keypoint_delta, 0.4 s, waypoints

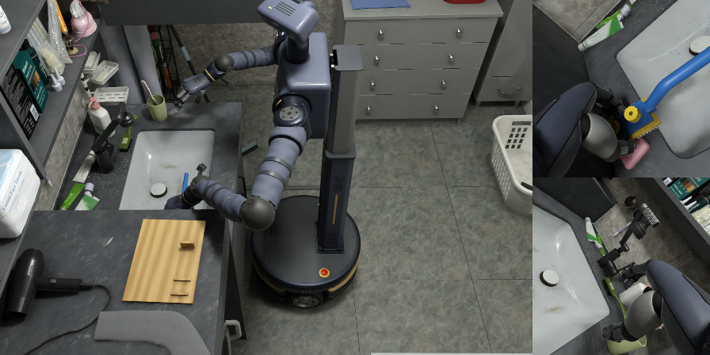R -363 1350 1519, -49 87 -8, -66 -43 -61, 72, tips 15 3 124, 24 90 125, 6 90 125, -10 40 66, -21 39 60. L -351 1451 1045, 1 100 1, 100 -1 -6, 42, tips 15 -16 124, 21 -73 125, 4 -73 125, -12 -73 121, -27 -70 109. Base. Camera 2323, -3 77 64, 100 3 0

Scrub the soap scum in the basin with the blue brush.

R499500500498499497504503502t500500500i500500500m500500500r500500500l500500500 L494475513484500507515500505t500468492i499517496m501510497r501504500l500500500
